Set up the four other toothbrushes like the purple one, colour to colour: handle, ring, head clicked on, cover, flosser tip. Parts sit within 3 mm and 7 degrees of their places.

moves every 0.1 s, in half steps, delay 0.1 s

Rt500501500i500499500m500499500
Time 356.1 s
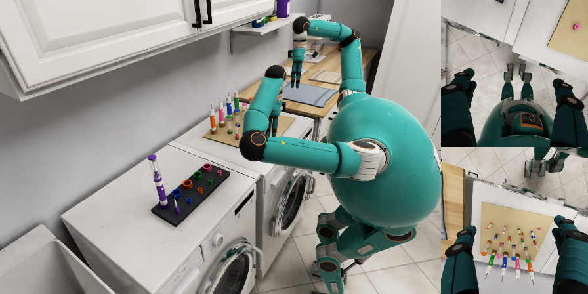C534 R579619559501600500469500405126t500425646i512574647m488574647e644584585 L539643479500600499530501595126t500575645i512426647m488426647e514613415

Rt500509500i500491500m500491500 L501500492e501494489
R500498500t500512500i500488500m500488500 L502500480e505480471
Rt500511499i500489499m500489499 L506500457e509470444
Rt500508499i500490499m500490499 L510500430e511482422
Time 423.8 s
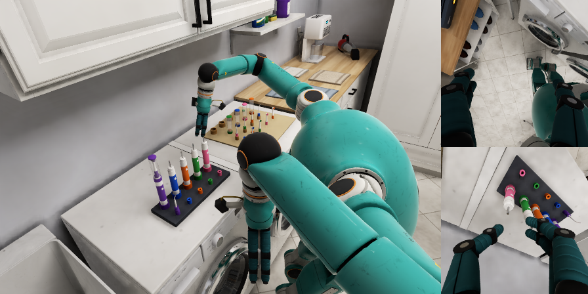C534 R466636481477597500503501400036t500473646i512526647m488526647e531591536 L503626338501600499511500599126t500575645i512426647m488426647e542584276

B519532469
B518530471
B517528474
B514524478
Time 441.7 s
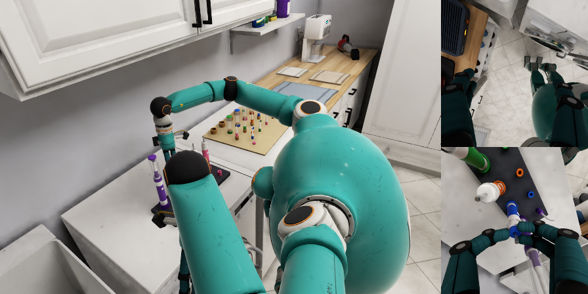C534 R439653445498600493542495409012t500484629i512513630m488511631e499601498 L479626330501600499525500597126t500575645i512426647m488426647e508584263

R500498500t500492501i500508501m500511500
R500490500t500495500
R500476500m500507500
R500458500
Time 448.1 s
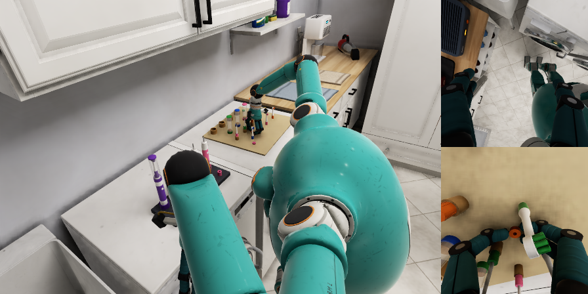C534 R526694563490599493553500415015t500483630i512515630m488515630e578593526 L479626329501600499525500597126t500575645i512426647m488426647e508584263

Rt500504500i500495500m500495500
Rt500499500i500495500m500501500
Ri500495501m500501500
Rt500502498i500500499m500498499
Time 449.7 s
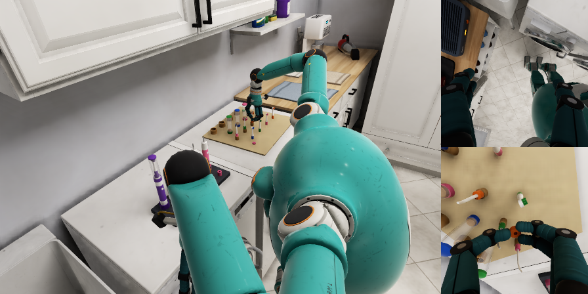C534 R525672563490599494553500415008t500486629i512510630m488512631e586587522 L479626329501600499525500597126t500575645i512426647m488426647e508584263

R500490500
R502496499
R500498500
Rt500502500
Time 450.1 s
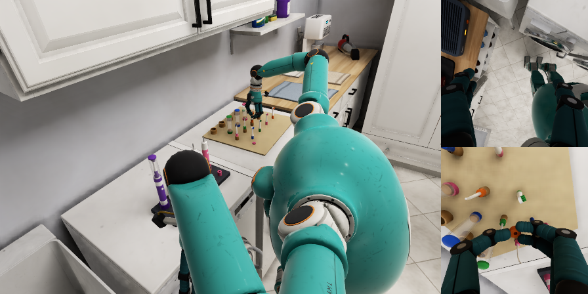C534 R525669563490599493553500415008t500486629i512510630m488512631e587587522 L479626330501600499525500597126t500575645i512426647m488426647e508584263

hold
R500500500
Rm500496497
hold
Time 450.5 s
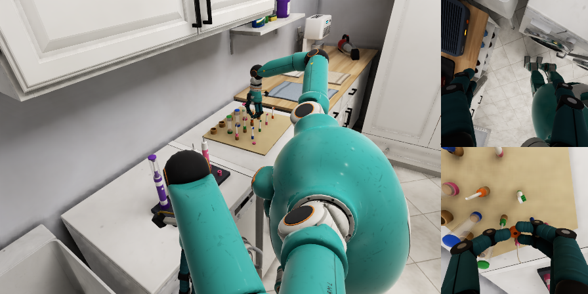C534 R525669564490599493553500415008t500486630i512510630m488512631e587587522 L479626330501600499525500597126t500575645i512426647m488426647e508584263

R499494498
R496482495
R489466483
R475452466
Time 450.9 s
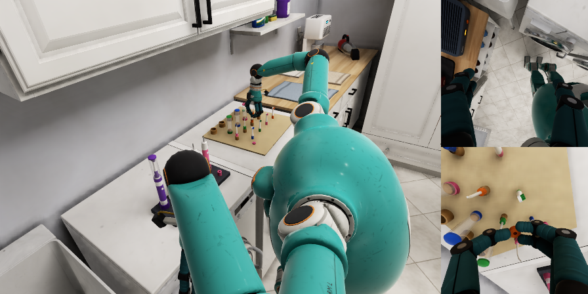C534 R525667563490599493553500415008t500486630i512510630m488512631e588587522 L479626330501600499525500597126t500575645i512426647m488426647e508584263

R461448449
R450450432497498500500
R443456423
R440464420496500498500
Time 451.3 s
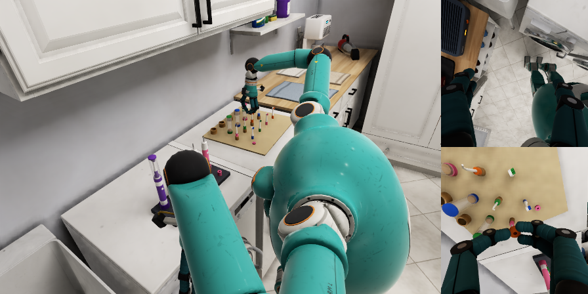C534 R517656552490599493554500416008t500486630i512510630m488512631e589585520 L479626329501600499525501597126t500575645i512426647m488426647e508584263

R438468417494500499500
R438472417494498499500
R438474417493498498500
R438478417493498498500
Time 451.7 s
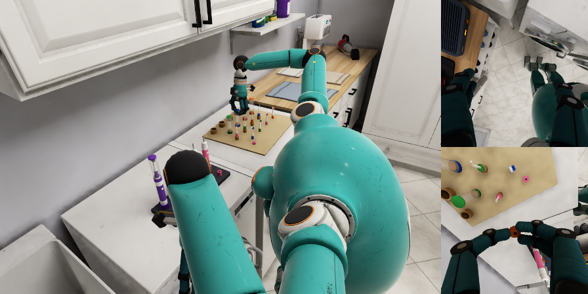C534 R503648532491599491554497416008t500486630i512510630m488512631e581587524 L479626330501600499525501597126t500575645i512426647m488426647e508584263

R436478415492498499500
R436476415492498499500
R438474417493498498500
R438474417493498498500e424510505
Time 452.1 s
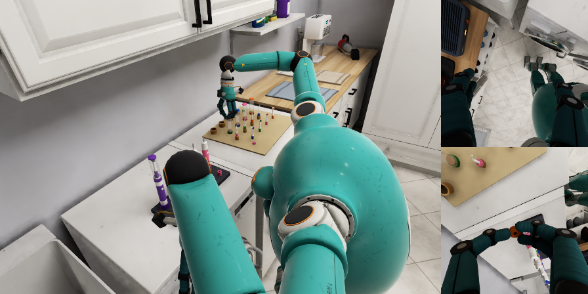C534 R489642513492599486555493417008t500486630i512510630m488512631e566591527 L479626330501600499525501597126t500575645i512426647m488426647e508584263

R438474417493498498500e422502499
R439472418493498498500e420502493
R439472418494498499500e414506490
R438478417494498499500e412504484
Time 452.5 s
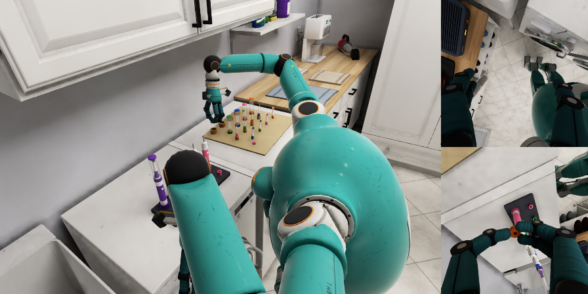C534 R475636495494598482557488418008t500486630i512510630m488512631e548591526 L479626330500600499525501597126t500575645i512426647m488426647e508584263

R438484417494500499500
R436488415
R436494415
R436506415
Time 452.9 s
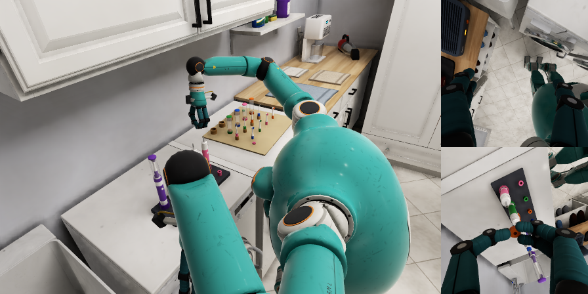C534 R461632476495598480557486419008t500486630i512510630m488512631e528592519 L479626330501600499525501597126t500575645i512426647m488426647e508584263

R444518424
R456528443497500500500
R471536461
R486540480500500500500
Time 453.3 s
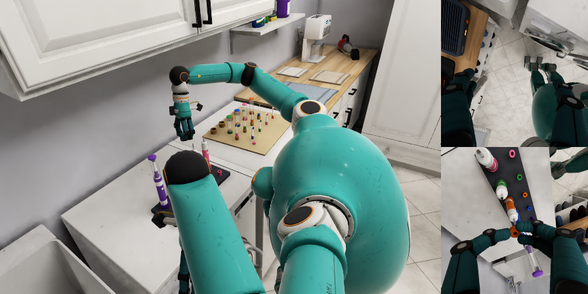C534 R450637461495598479557485419008t500486630i512510630m488512631e516595513 L479626329501600499525501597126t500575645i512426647m488426647e508584263

R494532492
R499518498
R500510500
R500506500
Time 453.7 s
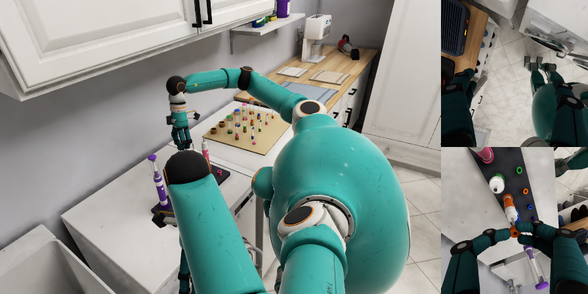C534 R449643459495598480557486419008t500486630i512510630m488512631e515597512 L479626330501600499525500597126t500575645i512426647m488426647e509584263

R500504500
hold
hold
hold
R500506500503500500500
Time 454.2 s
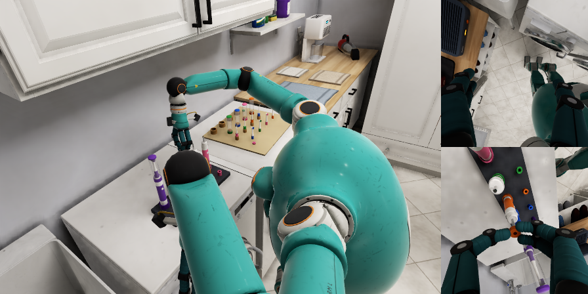C534 R449644459495598480557486419008t500486630i512510630m488512631e515597512 L479626330501600499525500597126t500575645i512426647m488426647e509584263

R500510497507500499500
R500512497
R499512498
R500518500
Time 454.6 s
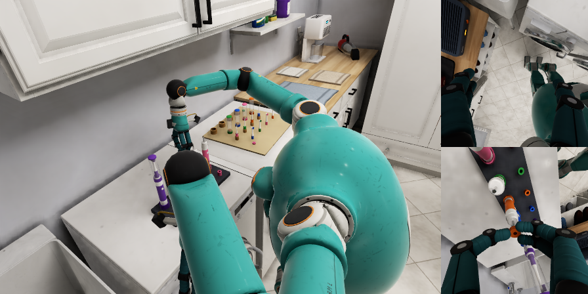C534 R449646459496598483557488419008t500486630i512510630m488512631e514597512 L479626329501600499525500597126t500575645i512426647m488426647e509584263

R500520500
R500522500
R500522500
R500520500
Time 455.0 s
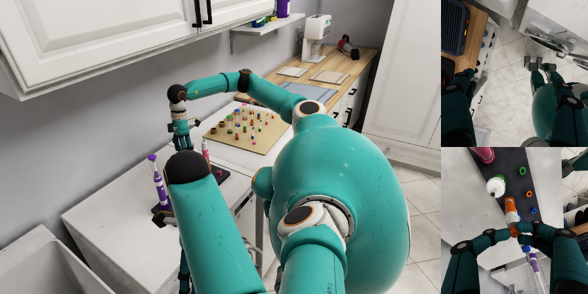C534 R449650459496598483557488419008t500486630i512510630m488512631e514599512 L479626330501600499525500597126t500575645i512426647m488426647e509584263

R500514500
hold
R500502500
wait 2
Rt500501500i500499500m500498499
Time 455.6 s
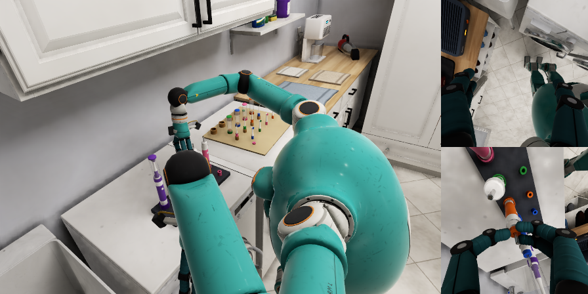C534 R449652459495598483557488419008t500486630i512510630m488512631e514600513 L479626330501600499525500597126t500575645i512426647m488426647e509584263

R500500500t500501500i500500501m500500501
Rt500498500i500502500m500502500
Rt500497500i500503500m500503500
Rt500495500i500504499m500504499
R500498500t500493500i500509500m500507500
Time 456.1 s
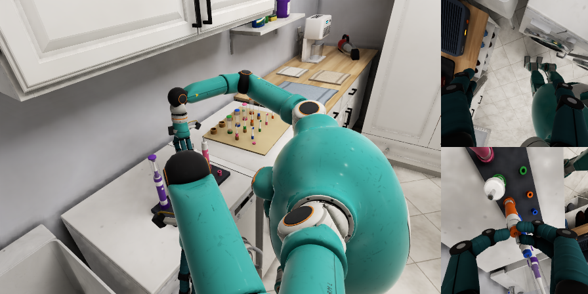C534 R449652459496598483557488419011t500484630i512511630m488513631e514600513 L479626330501600499525500597126t500575645i512426647m488426647e508584263

R500488500t500495500
R500478500t500498500
R500464500
R501452502
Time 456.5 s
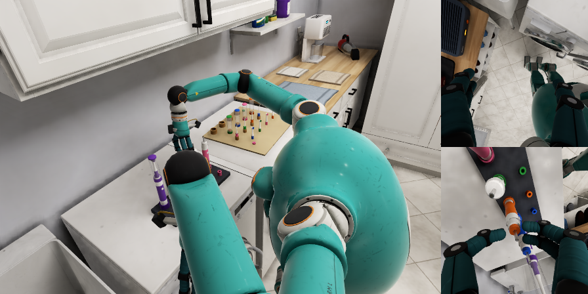C534 R449649459496598483557488419024t500478630i512520630m488520631e514598512 L479626330501600499525500597126t500575645i512426647m488426647e509584263

R504456512
R509470524
R513484536
R516490539
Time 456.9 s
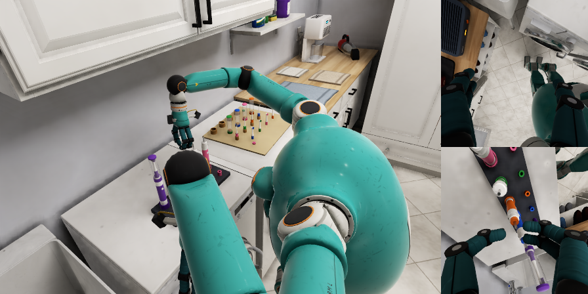C534 R451641463495598483557488418025t500478630i512520630m488520631e517596514 L479626329501600499525500597126t500575645i512426647m488426647e509584263

R513494528
R508496517
R503498507
hold
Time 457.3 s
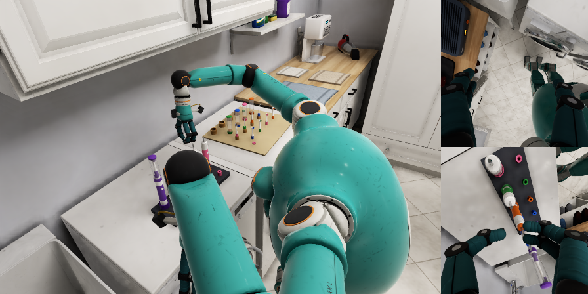C534 R453640468495598483557488419025t500478630i512520630m488520631e520595516 L479626330501600499525500597126t500575645i512426647m488426647e509584263

hold
B499499501
B497496504
B494491509
B491487514
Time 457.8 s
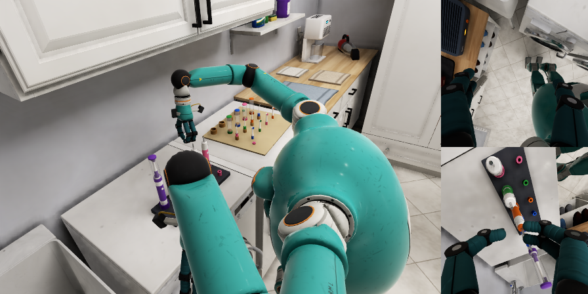C534 R453640468496598483557488419025t500478630i512520630m488520631e520595517 L480626329501600499524500597126t500575645i512426647m488426647e512584264

B489483518
B486479523
B484475526
B482472530
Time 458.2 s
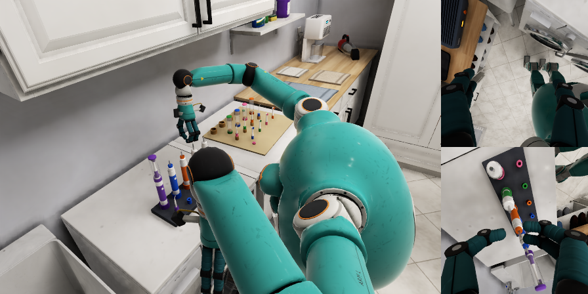C534 R455639468497598482562488422025t500478630i512520630m488520631e520595520 L489626331501600500519500598126t500575645i512426647m488426647e523584267

B480469533
B478467535
B477465537
B477464538
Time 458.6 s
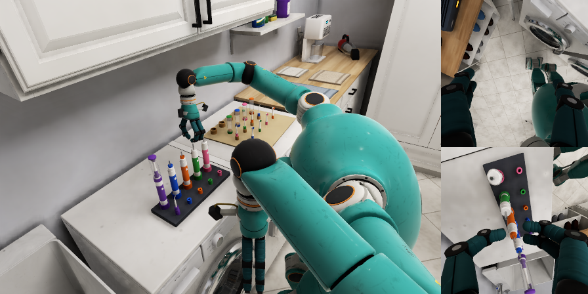C534 R461639468499598482570488430025t500478630i512520630m488520631e518595528 L510626337501600500508500600126t500575645i512426647m488426647e555584278

R498500501 B476462540
B476462540
B476462540
B476463539
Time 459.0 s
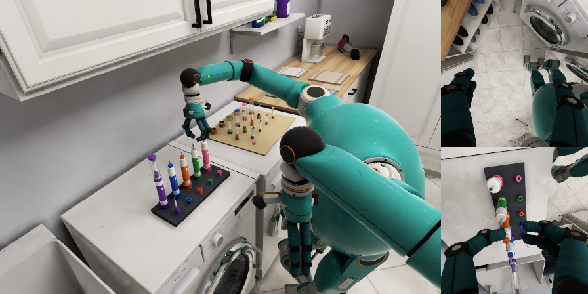C534 R466639470501598482578488439025t500478630i512520630m488520631e516595536 L531626345501600500495500600126t500575645i512426647m488426647e583584293

B477465537
B479467535
B480469534
B482472530
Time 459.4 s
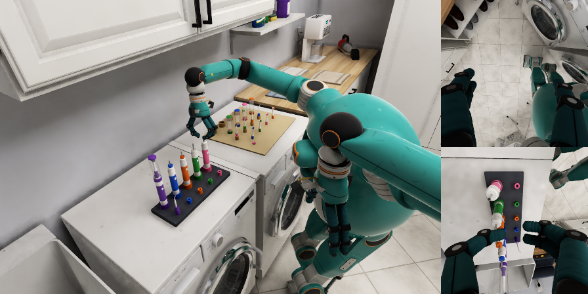C534 R470639471503598482584488447025t500478630i512520630m488520631e513595541 L548626354501600500485500599126t500575645i512426647m488426647e601584304

B483474527
B486478523
B488483519
B491487514
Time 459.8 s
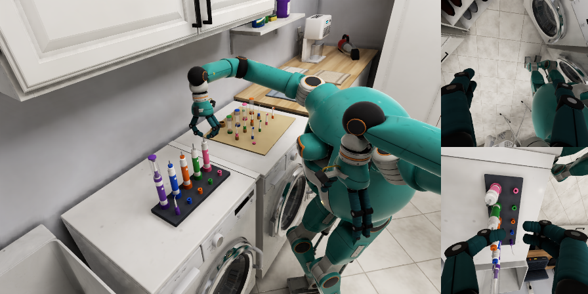C534 R473639473504598482588488454025t500478630i512520630m488520631e511595546 L561626363501600500477501597126t500575645i512426647m488426647e618584318

B494491510
B497495505
hold
hold
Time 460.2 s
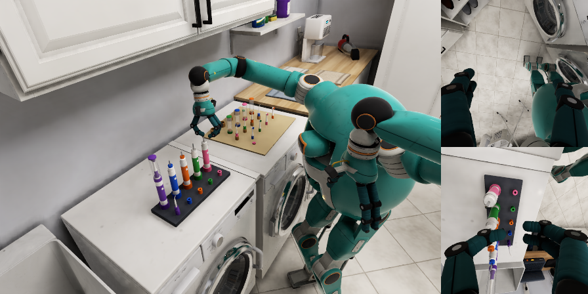C534 R475639474505598483590488457025t500478630i512520630m488520631e510595548 L566626366501600500474501596126t500575645i512426647m488426647e624584323

hold
hold
hold
R503500513t500499500i500502501m500501500
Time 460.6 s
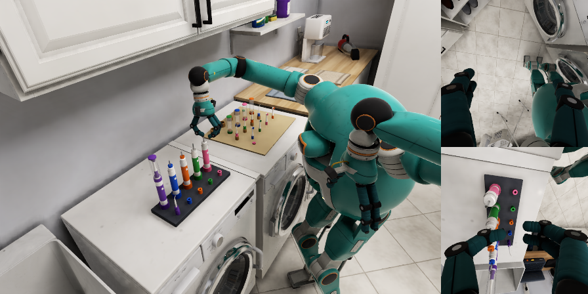C534 R474639473505598483590488457025t500478630i512520630m488520631e510595548 L565626366501600500474500597126t500575645i512426647m488426647e624584323

R507502528
R515502550i500501500
R521500573
R526500589
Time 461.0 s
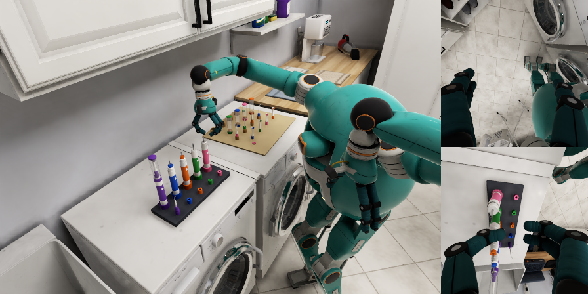C534 R477640482505598483590488457026t500478630i512521631m488521631e515595557 L565626366501600500474500597126t500575645i512426647m488426647e624584323

R528502598500502500500
R528504601503504500500
R528502601503506500500
R528502601503508500500
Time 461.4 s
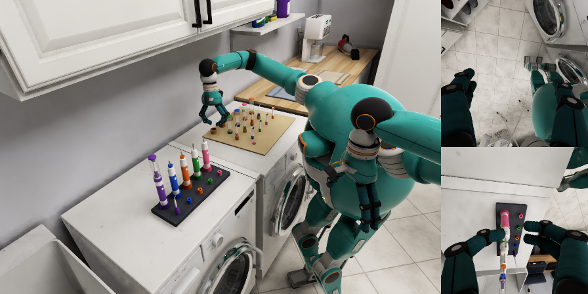C534 R483640503504598483589489455026t500478630i512521631m488521631e531593573 L565626366501600500474500597126t500575645i512426647m488426647e624584323

R528502601503510500500
R526504599503512500500
R526506602503514500500
R526508602504520499500
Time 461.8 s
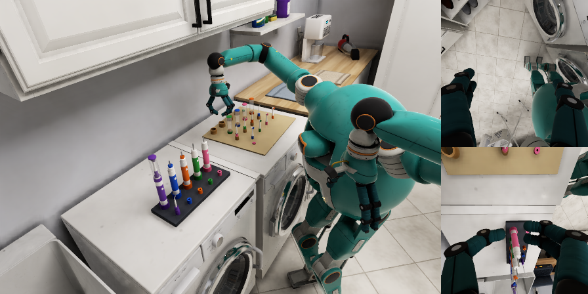C534 R488641523502599484585490449026t500478630i512521631m488521631e545590581 L566626366501600500474500597126t500575645i512426647m488426647e624584323

R525508598504524499500
R523510595507530499500
R518512586507532499500
R516512580507534499500e546492506
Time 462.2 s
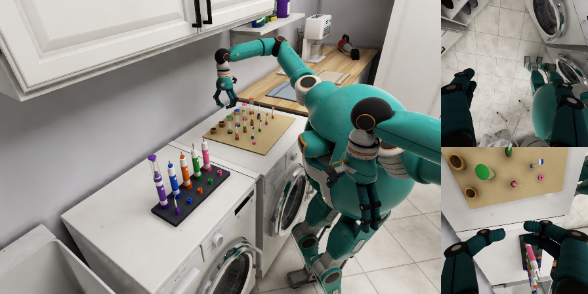C534 R494644547500599487572491431026t500478630i512521631m488521631e565585585 L566626366501600500474500597126t500575645i512426647m488426647e624584323

R518510576507534499500e542496504
R520508579507534499500
R522506588507534499500
R526504595506534498500
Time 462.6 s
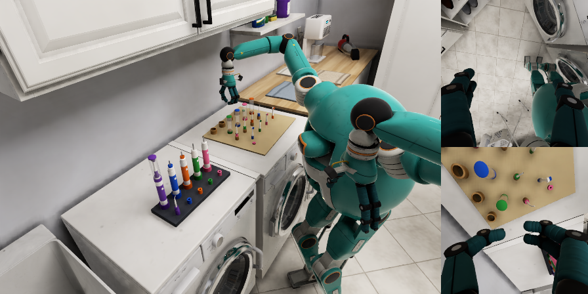C534 R497646563498600492555494417026t500478630i512521631m488521631e572584586 L565626366501600500474500597126t500575645i512426647m488426647e624584323

R528502598506530498500
R531502601506526498500e528494500
R529502600506524498500e521498501
R529504600505522496500e514498499
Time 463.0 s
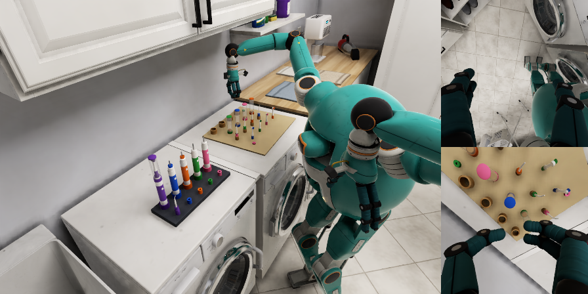C534 R503646584498600496534497406026t500478630i512521631m488521631e580581585 L566626366501600500474500597126t500575645i512426647m488426647e624584323

R531508599503520497500
R529508600504518499500
R531514601504514499500
R528522595503510497500
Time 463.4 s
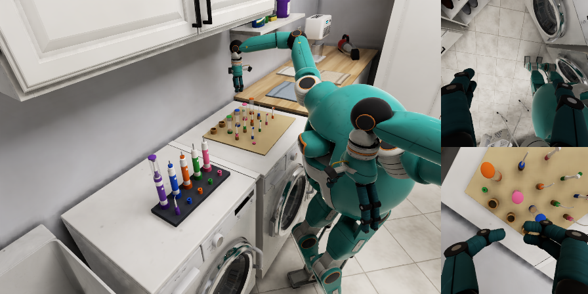C534 R510648609499600499517499401026t500478630i512521631m488521631e581581585 L566626366501600500474500597126t500575645i512426647m488426647e624584323

R529530593
R524540578503502500500
R519546562
R512544537
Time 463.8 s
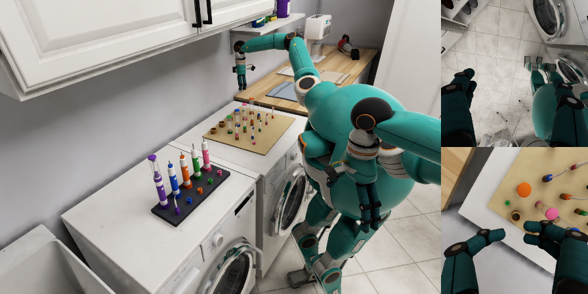C534 R515655626500600499513499401026t500478630i512521631m488521631e578583586 L565626366501600500474500597126t500575645i512426647m488426647e624584323

R504538515
R501526504
R500514500
R500506500
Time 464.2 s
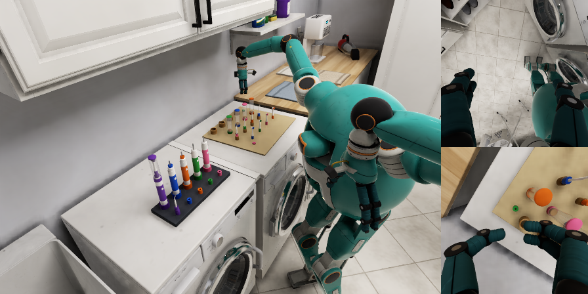C534 R517663632500600500513500401026t500478630i512521631m488521631e575585587 L565626366501600500474500597126t500575645i512426647m488426647e624584323

R500504500
hold
R500502500
hold
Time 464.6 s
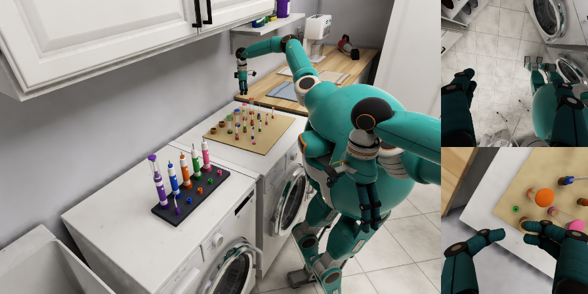C534 R517664632500600500513500401026t500478630i512521631m488521631e574585587 L566626366501600500474500597126t500575645i512426647m488426647e624584323

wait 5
R499498498
hold
hold
hold
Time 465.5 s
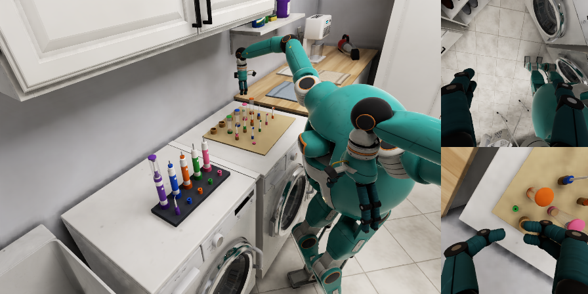C534 R517664631500600500513500401026t500478630i512521631m488521631e574585587 L566626366501600500474500597126t500575645i512426647m488426647e624584323

R507512499e508506504
R512526498
R508546501
R503566500
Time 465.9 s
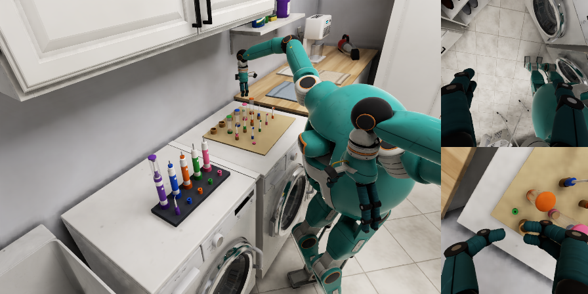C534 R518668631500600500513500401026t500478630i512521631m488521631e576586587 L566626366501600500474500597126t500575645i512426647m488426647e624584323

R500576500
R500576500
R498570501
R498560501
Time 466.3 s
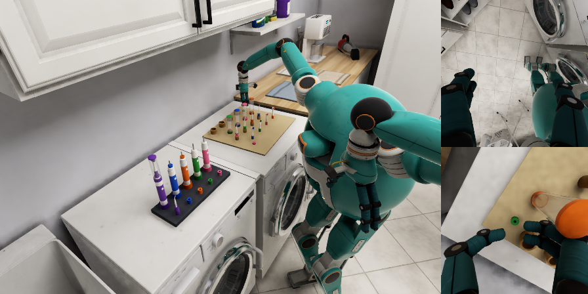C534 R518686631500600500513500401026t500478630i512521631m488521631e567590588 L566626366501600500474500597126t500575645i512426647m488426647e624584323

R500540500
R501520502
R500510500
R500506500
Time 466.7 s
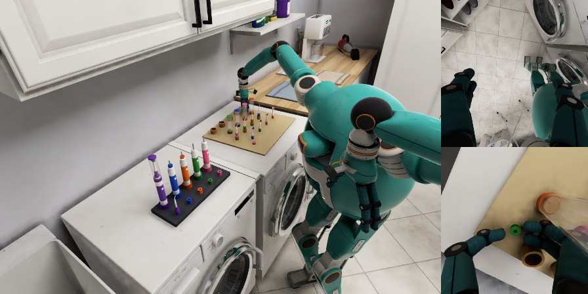C534 R519692631500600500513500401026t500478630i512521631m488521631e564592588 L566626366501600500474500597126t500575645i512426647m488426647e624584323

hold
R500502500
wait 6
R500502500
hold
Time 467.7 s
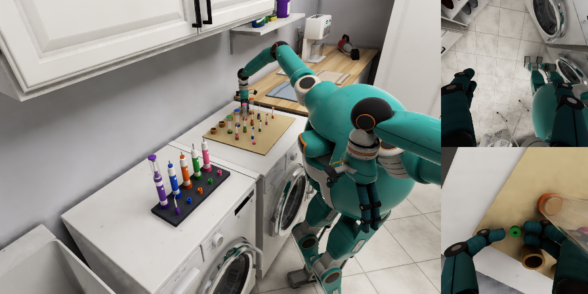C534 R519693631500600500513500401026t500478630i512521631m488521631e563592588 L566626366501600500474500597126t500575645i512426647m488426647e624584323

hold
hold
R500502500
R500504500
R500506500
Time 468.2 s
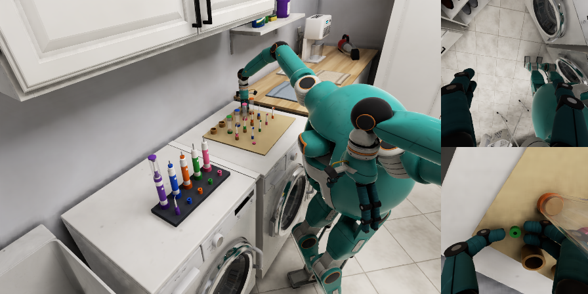C534 R518694631500600500513500401026t500478630i512521631m488521631e563592588 L566626366501600500474500597126t500575645i512426647m488426647e624584323

hold
R500502500
Rm500501500
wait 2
Rt500505500i500495500m500495500
hold
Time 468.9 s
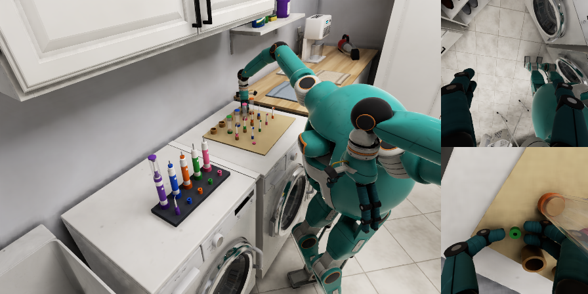C534 R518694631500600500513500401026t500478630i512521630m488521631e562592588 L566626366501600500474500597126t500575645i512426647m488426647e624584323

Rt500505500m500495500
Rt500503500i500495500m500495500
Rt500503500m500495500
Ri500495500m500495500
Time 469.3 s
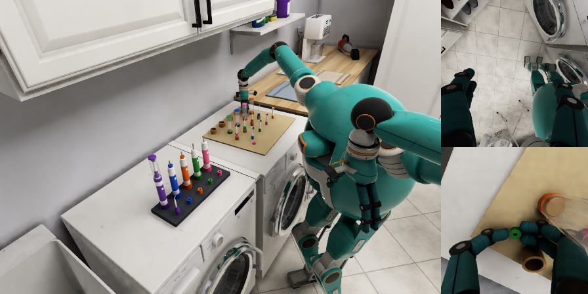C534 R518694631500600500513500401013t500484630i512514630m488514631e562592588 L566626366501600500474500597126t500575645i512426647m488426647e624584323

Rt500503499i500495500m500495500
Rt500499500m500501500
Ri500495501m500501500
hold
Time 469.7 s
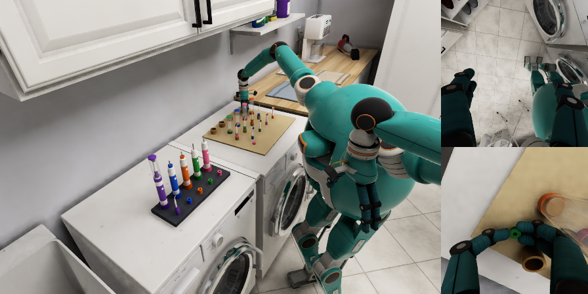C534 R518694631500600500513500401011t500484630i512509631m488513631e563592588 L566626366501600500474500597126t500575645i512426647m488426647e624584323

Ri500495500
Rt500503498i500500499m500498499
Rt500505498i500500499m500497499
Rt500503498i500502499m500498499
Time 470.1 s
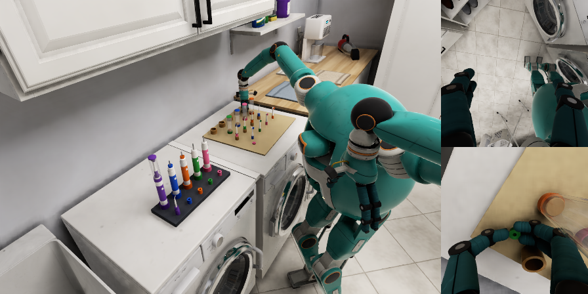C534 R518694631500600500513500401009t500485629i512507630m488513631e562592588 L566626366501600500474500597126t500575645i512426647m488426647e624584323

R501496502t500503499i500500499m500497499
R501488502i500499500
R500474500
R499458498
